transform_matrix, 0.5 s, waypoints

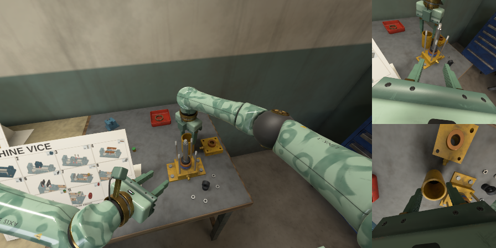R 582 -130 92, 0 1 -100, -86 -51 0, 60. L 368 16 173, 62 -62 -48, -71 -71 0, 48. Base. Head -13 44. Camera 127 -18 620, 71 -16 -69, -22 -98 0
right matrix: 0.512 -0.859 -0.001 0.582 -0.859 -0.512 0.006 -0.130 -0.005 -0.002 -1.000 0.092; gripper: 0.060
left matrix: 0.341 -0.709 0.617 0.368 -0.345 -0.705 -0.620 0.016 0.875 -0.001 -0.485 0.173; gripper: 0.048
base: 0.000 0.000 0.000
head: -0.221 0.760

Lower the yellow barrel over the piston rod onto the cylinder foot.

right matrix: 0.373 -0.928 -0.004 0.583 -0.928 -0.373 0.006 -0.130 -0.007 0.002 -1.000 0.183; gripper: 0.050
left matrix: 0.341 -0.709 0.617 0.368 -0.345 -0.705 -0.620 0.016 0.874 -0.001 -0.485 0.173
